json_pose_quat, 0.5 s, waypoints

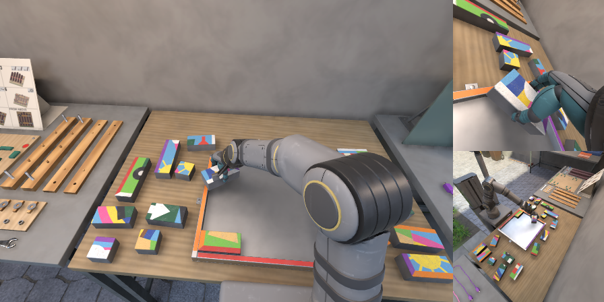R 485 217 91, 0 0 -100, 83 55 0, 52, tips 13 6 105, 17 71 105, 3 71 105. Base. Camera 21 165 669, 70 5 -71, 7 -100 0
{"arm": {"position": [0.485, 0.217, 0.091], "rotation": [0.001, 0.473, 0.881, 0.000], "gripper": 0.052, "thumb": [0.013, 0.006, 0.105], "index": [0.017, 0.071, 0.105], "middle": [0.003, 0.071, 0.105]}, "base": [0.000, 0.000, 0.000]}

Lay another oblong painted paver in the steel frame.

{"arm": {"position": [0.518, 0.058, 0.093], "rotation": [0.000, 0.205, 0.979, -0.001], "gripper": 0.038, "thumb": [0.013, 0.039, 0.098], "index": [0.018, 0.049, 0.101], "middle": [0.003, 0.058, 0.103]}}
